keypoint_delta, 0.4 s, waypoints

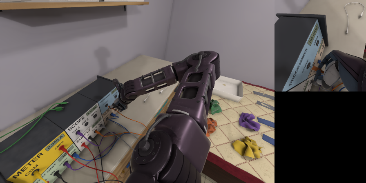R -137 440 399, -79 59 -19, 32 64 70, 1, tips 15 28 91, 15 46 93, 6 38 53, -9 36 47, -18 35 42. Base. Head -66 39. Camera 1373, 0 63 78, 100 0 0

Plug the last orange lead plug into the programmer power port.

R499498500501503504498497497t501511494i502490494m500500501r500499501l500500500 B500500500
